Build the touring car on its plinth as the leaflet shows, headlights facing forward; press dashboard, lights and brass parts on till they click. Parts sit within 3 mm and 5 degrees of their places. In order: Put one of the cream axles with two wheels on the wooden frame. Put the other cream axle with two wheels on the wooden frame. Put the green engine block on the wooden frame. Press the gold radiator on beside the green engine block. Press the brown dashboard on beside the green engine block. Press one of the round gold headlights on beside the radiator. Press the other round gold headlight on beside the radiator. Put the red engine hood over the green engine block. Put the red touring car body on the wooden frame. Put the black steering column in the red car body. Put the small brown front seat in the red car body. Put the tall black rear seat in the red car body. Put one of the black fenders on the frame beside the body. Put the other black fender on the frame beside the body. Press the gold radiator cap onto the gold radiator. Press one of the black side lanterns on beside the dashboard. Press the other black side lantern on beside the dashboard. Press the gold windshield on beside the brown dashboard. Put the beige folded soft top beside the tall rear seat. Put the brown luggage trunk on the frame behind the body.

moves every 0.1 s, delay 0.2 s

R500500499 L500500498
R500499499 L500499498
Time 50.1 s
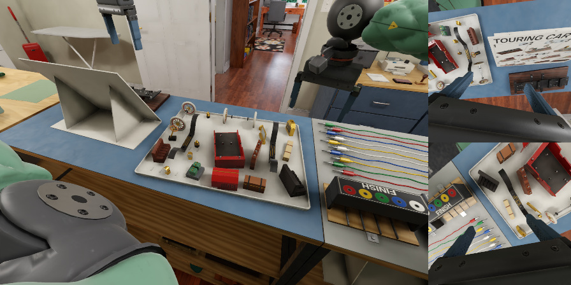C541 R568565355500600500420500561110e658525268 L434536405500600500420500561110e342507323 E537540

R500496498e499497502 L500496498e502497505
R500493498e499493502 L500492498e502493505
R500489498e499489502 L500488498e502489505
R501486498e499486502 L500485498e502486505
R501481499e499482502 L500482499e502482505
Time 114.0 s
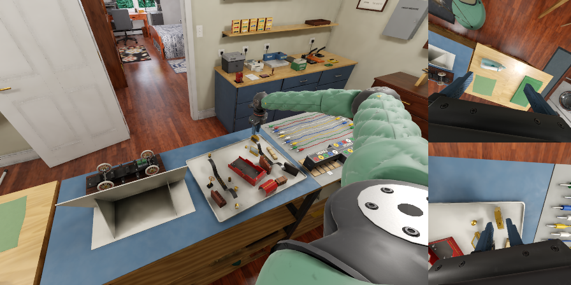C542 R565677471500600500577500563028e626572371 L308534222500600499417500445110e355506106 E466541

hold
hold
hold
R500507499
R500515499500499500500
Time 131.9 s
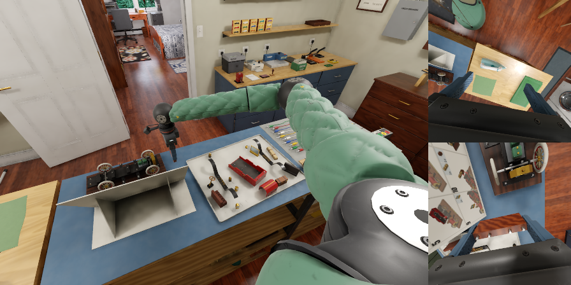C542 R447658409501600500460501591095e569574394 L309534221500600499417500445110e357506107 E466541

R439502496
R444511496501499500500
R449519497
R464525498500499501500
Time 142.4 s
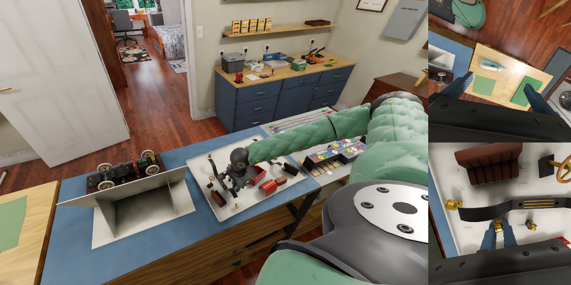C542 R528692380500600500438500579015e636572364 L308535222500600499417500445110e355506108 E466541

R476460516500489500500
R463465523500485500500
R453473528500480500500
R446477531500477500500
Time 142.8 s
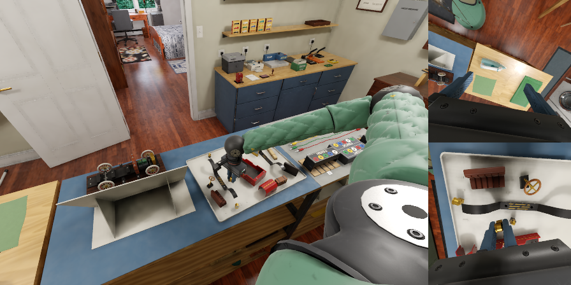C542 R520678385500600500429500571015e634569366 L308535222500600500417500445110e355507108 E466541

R445479530500477500500e450502531
R443481527501476500500e447501530
R441483524501475500500e443500529
R439489520500475500500e438503527
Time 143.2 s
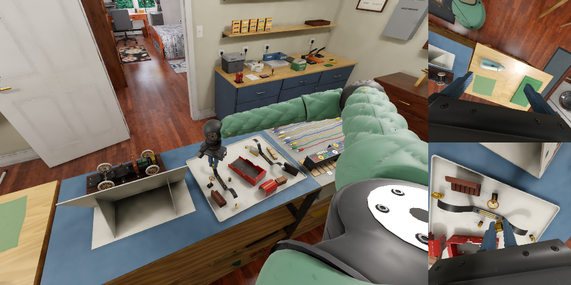C542 R498668398500600499410500544015e618570377 L308535222501600499417500445110e355506107 E466541

R436493517500475501500e436505524
R433497514500474501500e433507521
R433498510501474501500e430506518
R434497506501475500500
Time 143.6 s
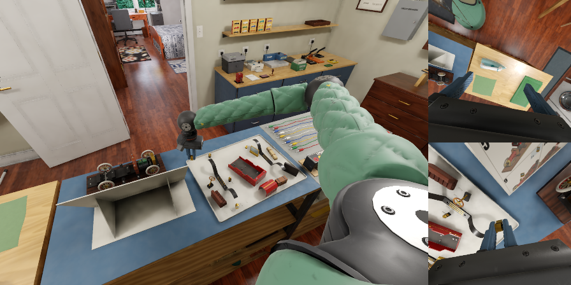C542 R471665407500600499400500508015e594570388 L309535221500600499417500445110e356506107 E466541

R437498503501476500500
R441501501500478501500
R449506500500481501500
R467516500500487501500
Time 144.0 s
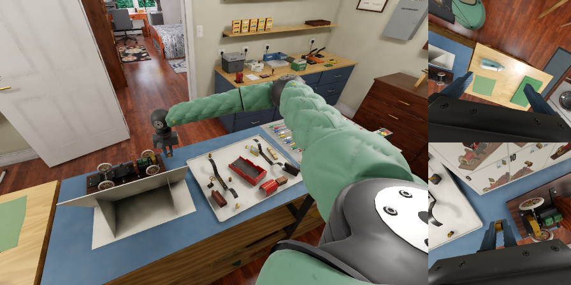C542 R443665409501600500404501472015e567572394 L309535221501600499417500445110e357506106 E466541

R483523499501493501500
R495525500
R500521500500499500500
R502512500
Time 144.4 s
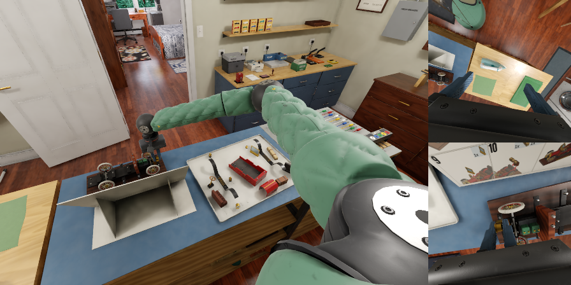C542 R431672409500600500410500456015e552576395 L310535221500600500417500445110e358506106 E466541

hold
hold
hold
hold
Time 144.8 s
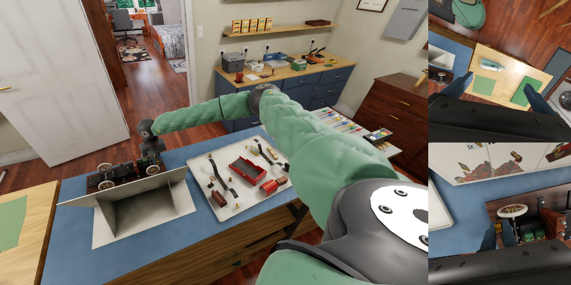C542 R430677409500600500410500456015e549580394 L309535221500600499417500445110e357506106 E466541

hold
R503499500
R503498500
hold
hold
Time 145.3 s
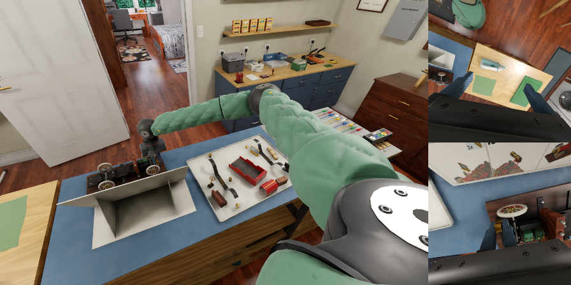C542 R430677409500600500410500456015e549580394 L309535221500600500417500445110e357506106 E466541

hold
R501499500
R501500501
R501501502501501501500
R501502501
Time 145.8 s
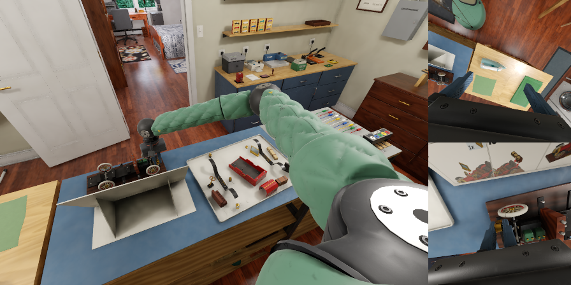C542 R430677410500600500410500456015e549580394 L309535221500600500417500445110e357506106 E466541

R502503500
R501504500
R501504500
R501503499
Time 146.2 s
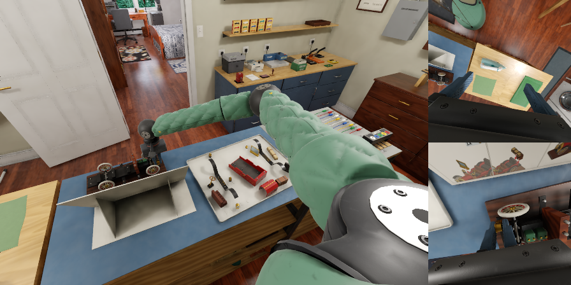C542 R430678410500600501410500456015e550580394 L309535221500600500417500445110e357506106 E466541

R502504499
R502505499
R502506499
R502507499
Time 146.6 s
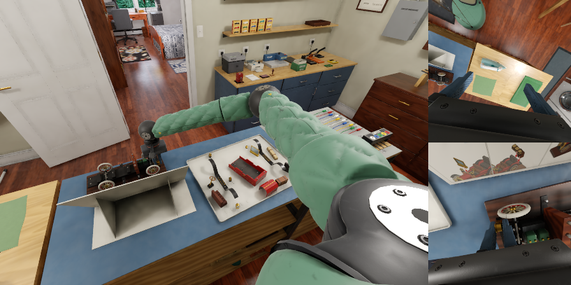C542 R430680410499600501410500457015e549581394 L309535221500600500417500445110e357506107 E466541

R502509499
R502508499
R502510499
R502511499
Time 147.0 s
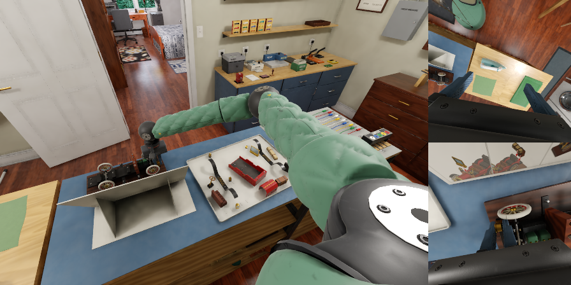C542 R430681411500600501410500457015e548582394 L309535222500600500417500445110e357506107 E466541

hold
hold
R502505499
R502501499
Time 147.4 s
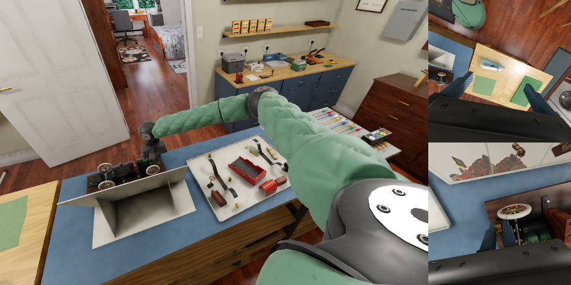C542 R430681411500600501410500456015e548582395 L309535222500600500417500445110e356506108 E466541

R502499499
R502497499
hold
hold
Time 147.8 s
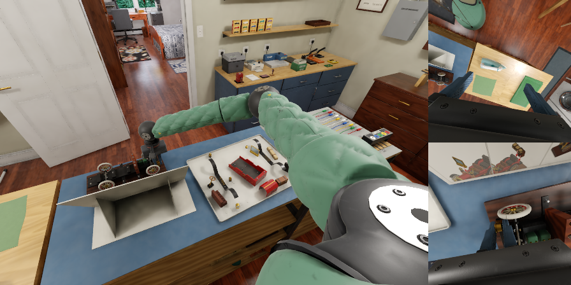C542 R430681410500600500410500456015e549582394 L309535222501600499417500445110e357506107 E466541

hold
hold
R501498499500500500510
R501498499499500500507
hold
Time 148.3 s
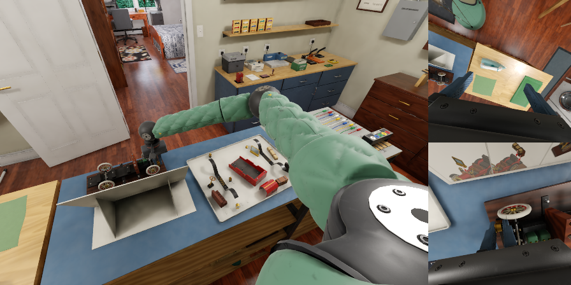C542 R430681410499600501410500456015e549582393 L309534221500600500417500445110e357506106 E466541

R502499499500500500500
hold
hold
hold
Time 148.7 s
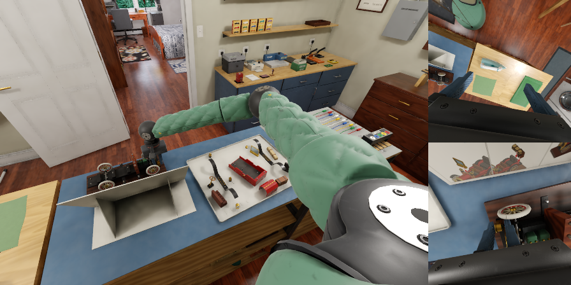C542 R430680410500600500410500456022e549582394 L309535221500600500417500445110e357506106 E466541

hold
R501487500e495494501
R502475500e495486503
R504467500500502500500e501485503
R510467499500506500500
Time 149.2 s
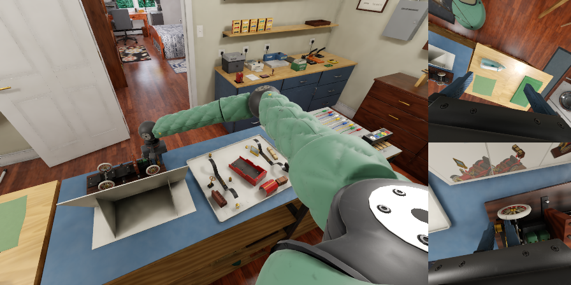C542 R430679410500600500410500456022e549581394 L309535221500600499417500445110e357506106 E466541

R526474499500519500500
R543485500500532500500
R557496499500542500500
R563501498500547500510
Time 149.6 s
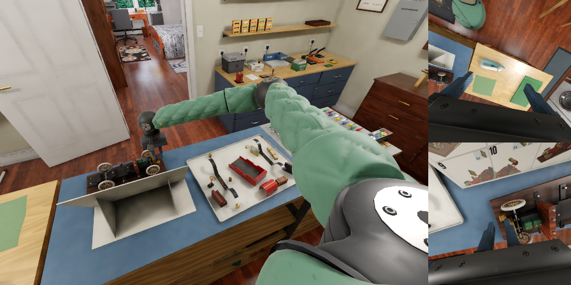C542 R435667410500600501405500468022e556574395 L309534221501600500417500445110e358506106 E466541

R563504495499548500500
R562504492499550500500e549501489
R557504488500549500500e547501487
R556504485500550500500e547501485
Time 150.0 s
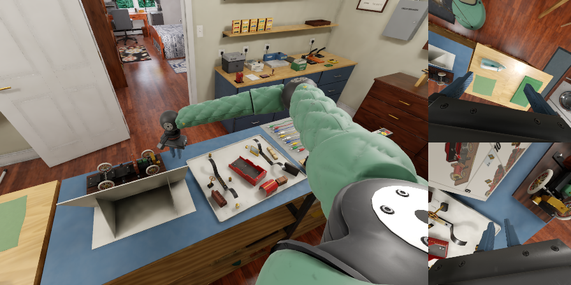C542 R459666409500600501405500533030e580574392 L309534221500600500417500445110e357506106 E466541

R554505481500549500500e546501483
R553505477499550500500e543500482
R552505472500551500500
R549505467500551500500
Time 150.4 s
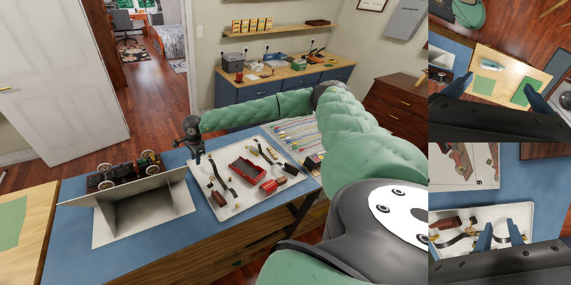C542 R482669403500600501450499587032e601574385 L309535221501600500417500445110e356506107 E466541

R544504463500549500500
R542504460499549500500
R541505456499549500500
R540505452500550500500e531495478
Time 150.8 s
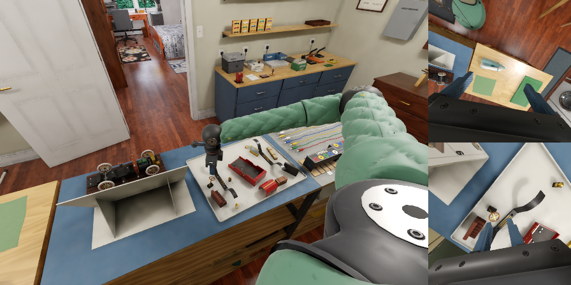C542 R502671389500600501522499598032e620574375 L308535222500600500417500445110e356506107 E466541

R536506451500549500500
R534507451500547500500
R528514459499538500500
R522520468499529500500
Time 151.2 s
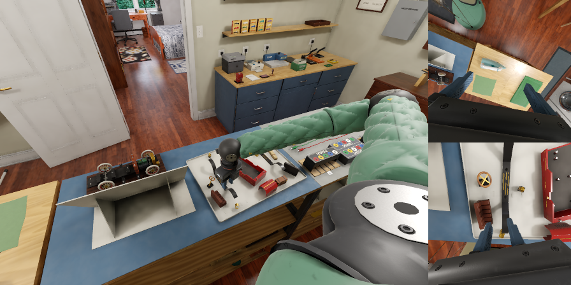C542 R518673370500600500581500559032e635572365 L308535222500600500417500445110e355507107 E466541

R513522480499519500500
R508519489500511500500
R503511496
hold
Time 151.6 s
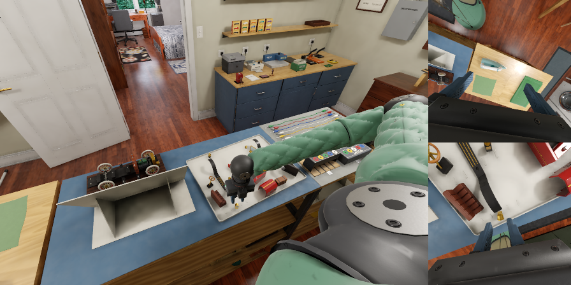C542 R527681356500600500598500519032e641573360 L308535222500600500417500445110e355507108 E466541

hold
hold
hold
hold
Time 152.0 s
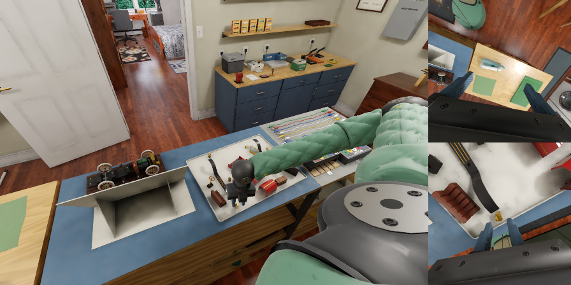C542 R527684355500600500599500515032e641574359 L308535222500600499417500445110e355507108 E466541

R500499500
hold
hold
hold
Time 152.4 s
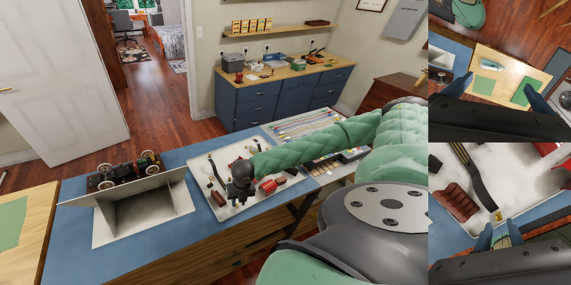C542 R527684355500600500599500515032e641574360 L308535222500600500417500445110e355507108 E466541

hold
R501509499
R502518499
R502517499
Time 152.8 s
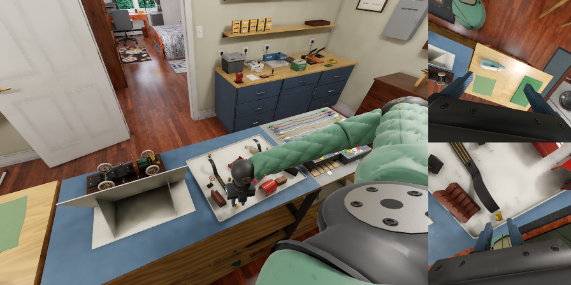C542 R527684355500600500599500515032e641574359 L308535222500600500417500445110e355507108 E466541

R501511500
R501505500
hold
hold
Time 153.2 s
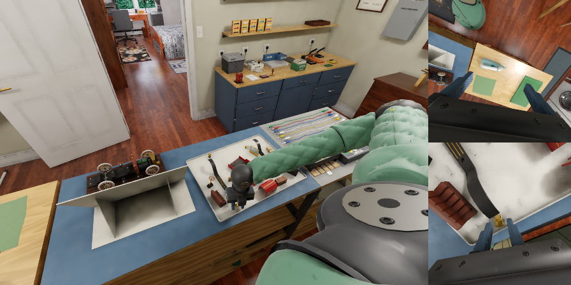C542 R527691355500600500599500515032e639577360 L308535222500600499417500445110e355507108 E466541

R501499500500500500476
hold
hold
hold
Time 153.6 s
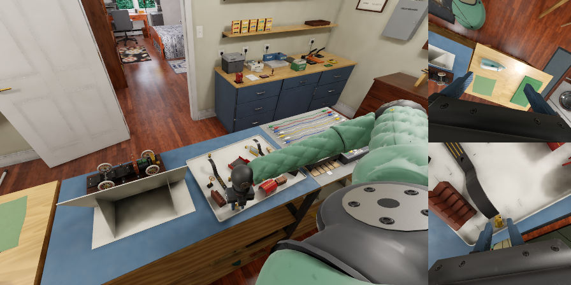C542 R527691355500600500599500515028e639577361 L308535222500600500417500445110e355507108 E466541

hold
hold
R501487499e500493502
R501473500
R499461502500499500500
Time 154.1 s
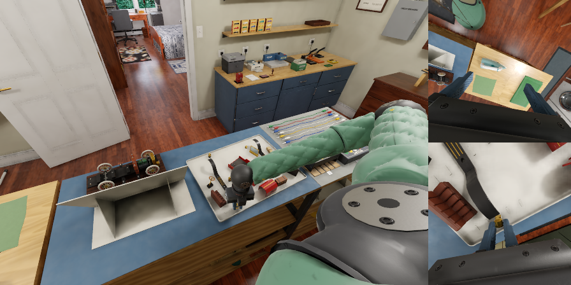C542 R527691355500600500599500515017e639577361 L308535222500600499417500445110e355507108 E466541

R495458506500496500500
R483464519500489500500
R470473534500482500500
R460484545499476500500e463506529
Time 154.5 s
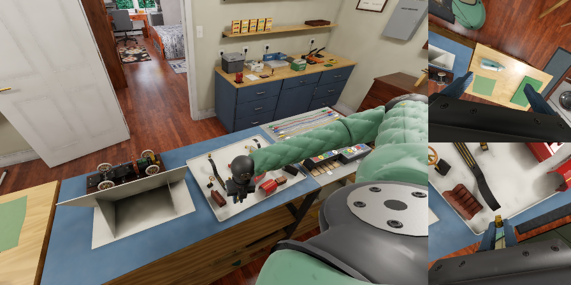C542 R526677356500600500598500518017e642571359 L308534222500600500417500445110e355507108 E466541

R454489550500472500500
R452492550500472500500
R451492548501471500500
R450491546501471501500e449507529
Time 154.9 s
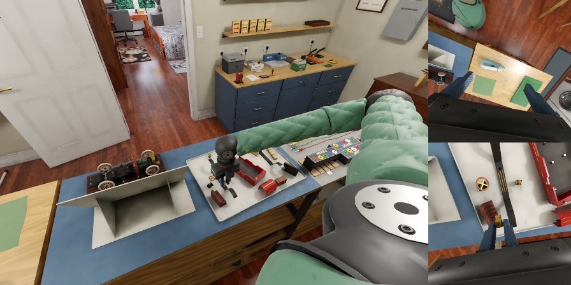C542 R510669374501600499587500549017e629573369 L308535222500600499417500445110e355507108 E466541

R448492544501470501500e445503529
R448493541501471500500
R445494540501471500500
R443494537500472501500
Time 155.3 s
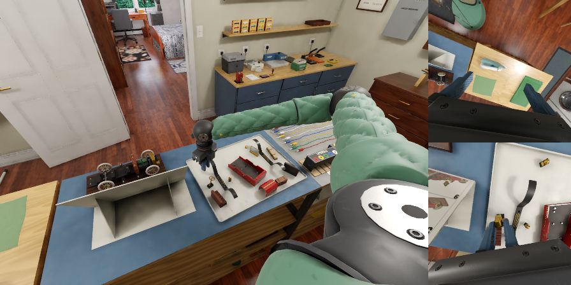C542 R489666393501600499560500580017e610575381 L308535222500600499417500445110e356506107 E466541

R441494535500471501500e438502519
R441494533501471501500e434501517
R438493531501470500500e430502514
R440494528501472500500e429503510
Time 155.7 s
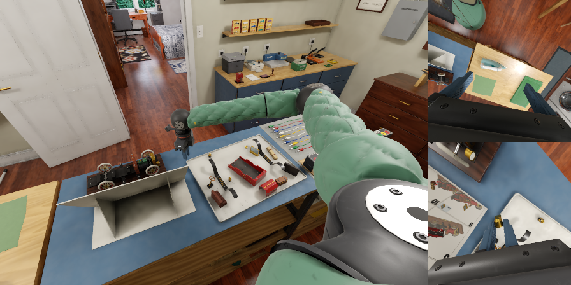C542 R465664410501600499521501598017e586577390 L309535222500600499417500445110e356506107 E466541

R439494526501472501500
R444499524501474501500
R452505520500478501500
R469519513500485500500
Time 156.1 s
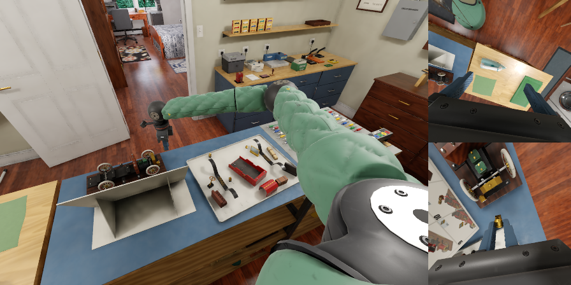C542 R439662422501600500480500598017e559577394 L309535221500600499417500445110e357506106 E466541

R483529507501491500500
R495531502
R501523500
R503513499500500501500
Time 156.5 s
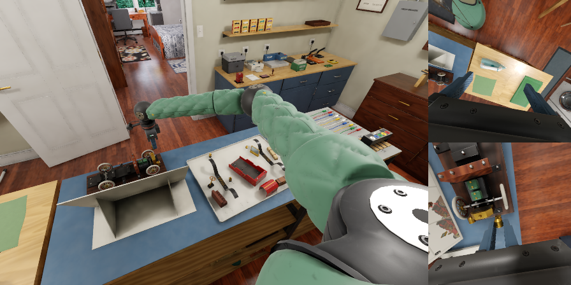C542 R424669429501600500457501590017e541581393 L310535221501600499417500445110e358506106 E466541

hold
R501499500
hold
hold
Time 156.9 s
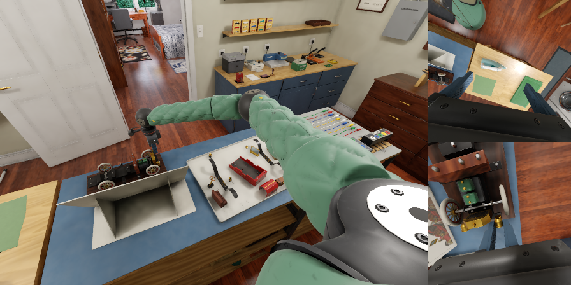C542 R423676429500600500456500590017e540584392 L310534221500600500417500445110e357506106 E466541

R502499499
R503500498
R503502499
R503504499
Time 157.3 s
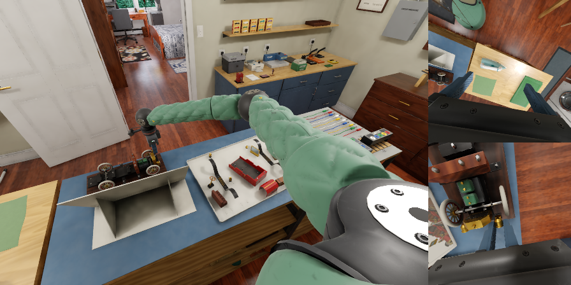C542 R423676429500600500456500590017e540584392 L309535221501600500417500445110e357506106 E466541

R502505499
R501505499
R501505500
R501507499
